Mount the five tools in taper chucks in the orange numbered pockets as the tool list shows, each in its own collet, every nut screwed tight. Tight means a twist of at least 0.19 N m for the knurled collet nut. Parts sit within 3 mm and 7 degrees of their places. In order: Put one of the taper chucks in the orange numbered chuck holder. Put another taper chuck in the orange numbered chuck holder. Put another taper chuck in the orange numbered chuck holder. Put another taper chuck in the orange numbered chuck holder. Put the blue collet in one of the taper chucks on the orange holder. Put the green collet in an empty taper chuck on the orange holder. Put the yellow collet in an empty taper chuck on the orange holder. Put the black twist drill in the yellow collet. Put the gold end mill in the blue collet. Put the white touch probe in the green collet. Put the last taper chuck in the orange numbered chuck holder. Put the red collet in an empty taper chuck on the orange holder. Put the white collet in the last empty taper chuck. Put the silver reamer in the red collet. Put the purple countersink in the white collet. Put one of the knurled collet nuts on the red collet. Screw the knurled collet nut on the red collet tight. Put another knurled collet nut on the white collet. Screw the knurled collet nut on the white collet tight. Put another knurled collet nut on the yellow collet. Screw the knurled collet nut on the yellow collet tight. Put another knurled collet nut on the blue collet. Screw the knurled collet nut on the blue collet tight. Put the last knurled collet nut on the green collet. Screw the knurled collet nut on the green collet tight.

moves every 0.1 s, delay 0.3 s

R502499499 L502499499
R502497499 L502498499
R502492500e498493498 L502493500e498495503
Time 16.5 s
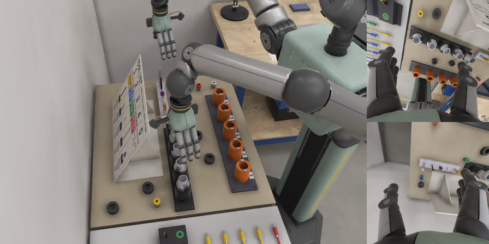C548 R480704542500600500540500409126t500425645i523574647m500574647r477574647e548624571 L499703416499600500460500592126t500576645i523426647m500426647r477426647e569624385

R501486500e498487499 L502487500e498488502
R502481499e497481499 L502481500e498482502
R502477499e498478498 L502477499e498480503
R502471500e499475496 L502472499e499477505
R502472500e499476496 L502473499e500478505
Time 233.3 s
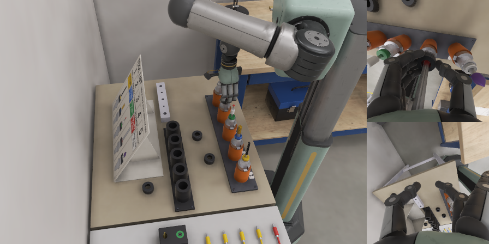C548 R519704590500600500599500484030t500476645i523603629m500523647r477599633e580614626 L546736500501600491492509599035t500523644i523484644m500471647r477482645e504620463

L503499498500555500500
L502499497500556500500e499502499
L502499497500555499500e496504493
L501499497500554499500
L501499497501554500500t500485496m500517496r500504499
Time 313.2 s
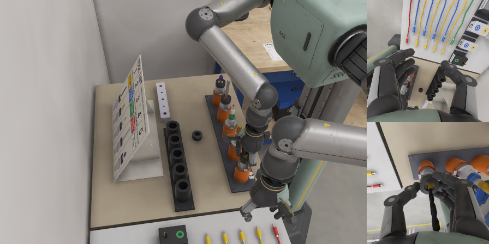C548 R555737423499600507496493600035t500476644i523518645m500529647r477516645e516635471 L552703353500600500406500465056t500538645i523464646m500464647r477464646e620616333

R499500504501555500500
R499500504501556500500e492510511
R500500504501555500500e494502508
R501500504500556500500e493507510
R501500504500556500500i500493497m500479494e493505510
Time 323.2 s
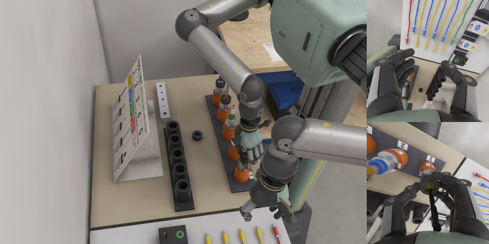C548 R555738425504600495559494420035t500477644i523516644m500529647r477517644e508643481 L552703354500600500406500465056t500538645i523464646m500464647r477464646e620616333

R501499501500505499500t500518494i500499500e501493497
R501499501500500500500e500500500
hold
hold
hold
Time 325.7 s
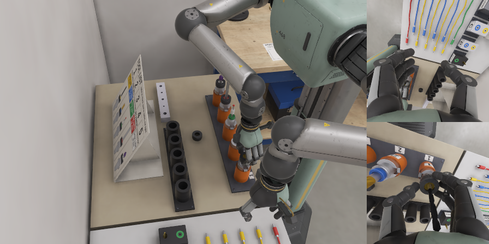C548 R555737425504600494548493412041t500473644i523518645m500532647r477520645e508642481 L552703354500600500406500465056t500538645i523464646m500464647r477464646e620616333

R500464501m500501500e500461497 Le499498500
R500458503500499500500m500498500e500456501
R497459507500495500500m500497500e499457507
R492465513501490500500e498458513
R484475522500482500500e493467523
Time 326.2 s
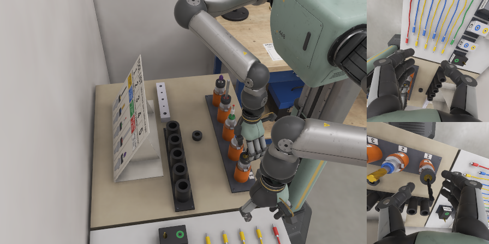C548 R555725425503600494548493412059t500462645i523536646m500539646r477536647e508631481 L552703353500600500406500465056t500538645i523464646m500464647r477464646e620616333

R477486529500475500500e487478532
R473497535500470499500
R470504538500468500500
R471512537500468500500
R473520535500468500500
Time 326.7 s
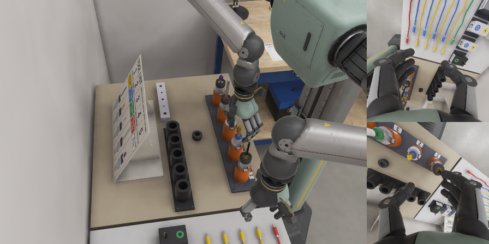C548 R547711435505600495573493432057t500462645i523536646m500536646r477536647e504611491 L552703354500600500406500465056t500538645i523464646m500464647r477464646e620616333

R474528534500469500500e489517528
R476533532500472500500e490519525
R477538531499473501500
R478540529499474501500
R480543527500476500500
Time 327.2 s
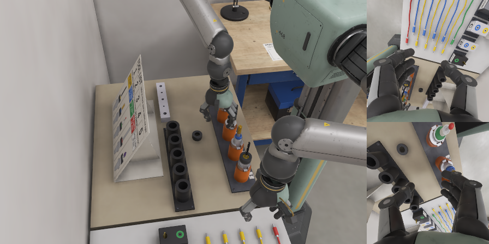C548 R531722454507600499599493485057t500462645i523536646m500536646r477536647e497614511 L552703354500600500406500465056t500538645i523464646m500464647r477464646e620616333

R481546525500478500500e495530515
R483543522499481501500e496535516
R486537519499483501500e499537519
R490527515499487501500e500528515 Le497499500
R494518511500492500500e500517510
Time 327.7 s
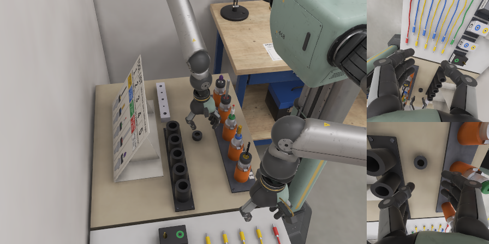C548 R519746469507600503595492530057t500462645i523536646m500536646r477536647e494627521 L552703354500600500406500465056t500538645i523464646m500464647r477464646e620616333

R498508506e500510506
R500500501500499501500
hold
hold
hold
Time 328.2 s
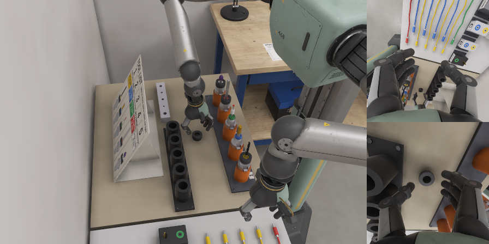C548 R515757475507600504589493545057t500462645i523536646m500536646r477536647e493640528 L552703354500600500406500465056t500538645i523464646m500464647r477464646e621616333

hold
R501506501
R501513500t500502500i500498500m500498500r500498500
R501517500t500503500i500499500m500499500
R501518501t500509499i500496500m500496500r500495500e503519500
R500515501t500503500i500498500m500497500r500497500
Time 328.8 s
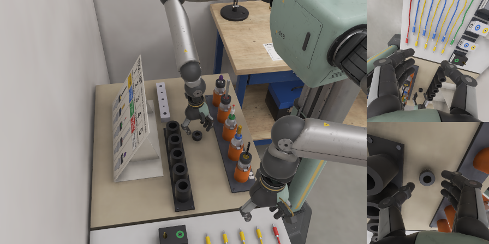C548 R515759474506600504589493546056t500462645i523536646m500536646r477536647e494642526 L552703354500600500406500465056t500538645i523464646m500464647r477464646e620616333

R500510502t500505500i500494500m500494500r500495500
R500504501499500500500t500506500i500492500m500492500r500493500
R501501501t500509500i500489500m500490500r500490500
Rt500511500i500488500m500489500r500488500
Rt500503499i500499499m500499499r500499499
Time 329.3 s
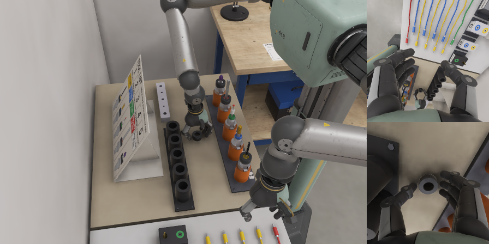C548 R515766474506600504589493546048t500467645i523533647m500533647r477532647e495648526 L552703354500600500406500465056t500538645i523464646m500464647r477464646e620616333

Rt500511496i500499498m500495498r500498498
Rt500518493i500496498m500490497r500496498
Rt500520492i500493498m500487496r500493497
Rt500519493i500492498m500482496r500491498
Ri500493498m500478494r500492498
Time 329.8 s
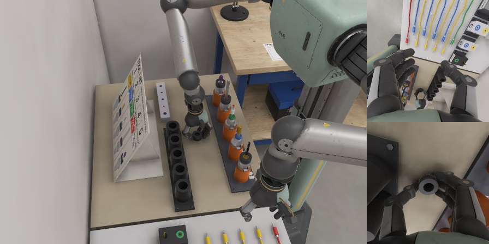C548 R515767474506600503589493546037t500473645i523523646m500528647r477523646e495648527 L552703354500600500406500465056t500538645i523464646m500464647r477464646e620616333

Rt500517494i500495499
R501497501t500518494
R501487501m500478494
R501476500500499500500
R505466495500493500500
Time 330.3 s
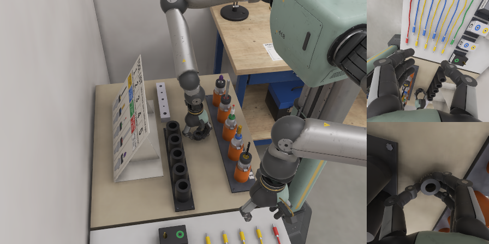C548 R515767474506600503589493546035t500478643i523517644m500530647r477518645e495648527 L552703354500600500406500465056t500538645i523464646m500464647r477464646e620616333

R511460490500486500500
R516457484500480500500
R520458481501475500500e501469472 Le498499500
R523459479501472499500e504468466
R524461479500472499500
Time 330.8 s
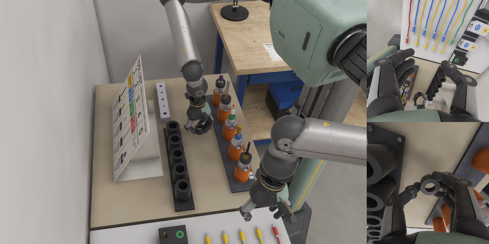C548 R517753471506600504583493555035t500477644i523517645m500530647r477518645e493639526 L552703354500600500406500465056t500538645i523464646m500464647r477464646e620616333

R525463481500471500500
R527465482500469500500
R529469483501468500500
R531471483501468500500
R532475484500468500500
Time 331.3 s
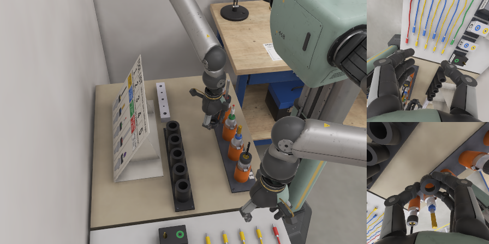C548 R529731460503600507545492589035t500477644i523517645m500530647r477518645e496623510 L552703353500600500406500465056t500538645i523464646m500464647r477464646e620616333

R531481488500471500500
R526487491500476500500
R520492493500481499500
R513500496500487499500e509497486
R508507499500493500500
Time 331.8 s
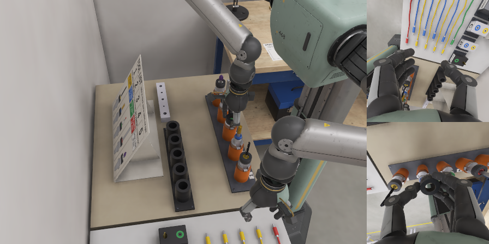C548 R546717450498600509487491599035t500477644i523517645m500530647r477518645e504612492 L552703353500600500406500465056t500538645i523464646m500464647r477464646e620616333

R504506500500497500500
R502502501
hold
hold
hold
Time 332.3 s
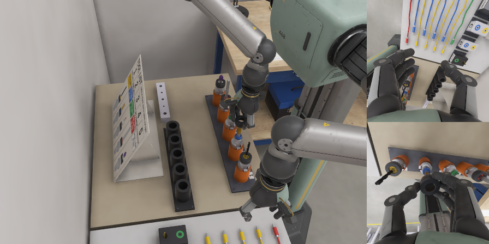C548 R552718448496600509466490593035t500477644i523517645m500530647r477518645e508611485 L552703354500600500406500465056t500538645i523464646m500464647r477464646e620616333

R500505501
R500513501
R501519501501500501500
R502522500
R502521500501500501500
R501518501
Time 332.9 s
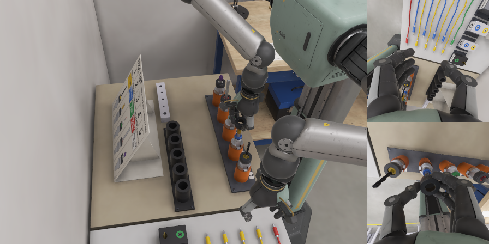C548 R552721448496600509466490593035t500477644i523517645m500530647r477518645e508613484 L552703354500600500406500465056t500538645i523464646m500464647r477464646e620616333

R501513501
R501508502
R501504502500500500500
hold
hold
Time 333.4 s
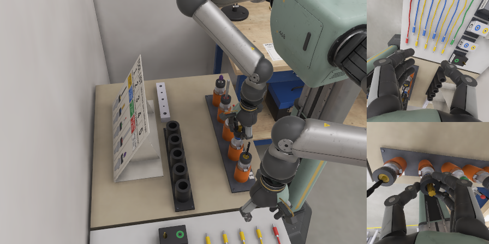C548 R552731447495599511466488593035t500477644i523517645m500530647r477518645e509621480 L552703353500600500406500465056t500538645i523464646m500464647r477464646e620616333

hold
hold
R500503501501500500500
R500508502
R501509502501500500500
R501507501
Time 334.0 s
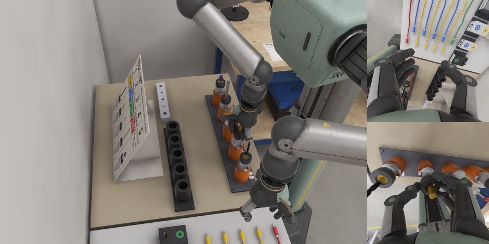C548 R552733447495599511466488593035t500477644i523517645m500530647r477518645e509622479 L552703354500600500406500465056t500538645i523464646m500464647r477464646e620616333

R501504501
hold
Rt500517494m500477493
hold
hold
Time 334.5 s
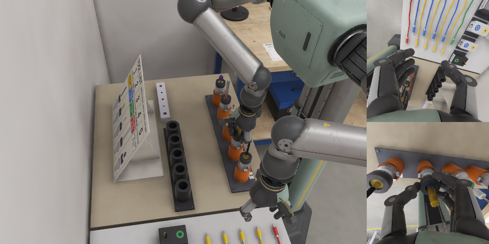C548 R552737447495599513466487593035t500477644i523517645m500530647r477518645e510624478 L552703353500600500406500465056t500538645i523464646m500464647r477464646e620616333

R500500501500513500500
R499500501500527500500
R498500501501540500500
R497500501501551500500
R497500502501554500500e486513520
R497500503501555500500
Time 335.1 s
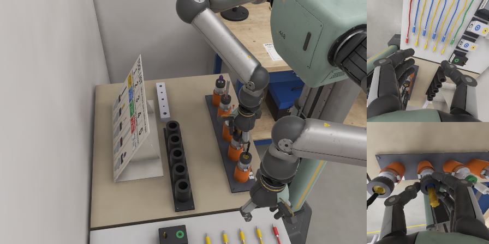C548 R552737447498599513485487598035t500477644i523517645m500530647r477518645e508626480 L552703354500600500406500465056t500538645i523464646m500464647r477464646e620616333

R497500503501555500500
R498500504501556500500
R498500505501556500500
R499500505501554500500
R500500505501554500500e494513521
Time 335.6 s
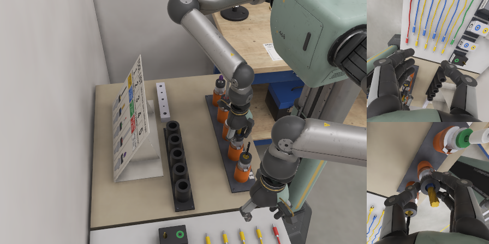C548 R551737448510599509574487566035t500477644i523517645m500530647r477518645e501634492 L552703354500600500406500465056t500538645i523464646m500464647r477464646e620616333

R500500505501555500500e495510519
R501500505501555500500
R501500504500555500500e498510512
R502500504500555500500e499498502
R503500503501555500500e501498494
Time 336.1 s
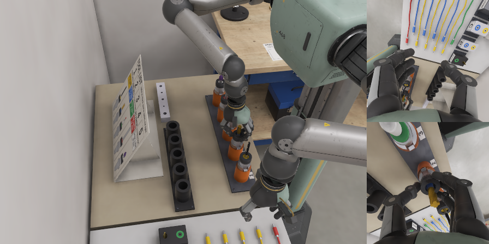C548 R550737449512599496594487467035t500477644i523517645m500530647r477518645e497642505 L552703354500600500406500465056t500538645i523464646m500464647r477464646e620616333

R503500503501555500500
R503500502500553500500t500513496i500497499m500482495r500496499e504505489
R503500502500542500500t500504499i500499500m500494499r500499500e504491483
R502500502500529500500t500499500i500501500m500501500r500501500e502481483
R501500502500516500500
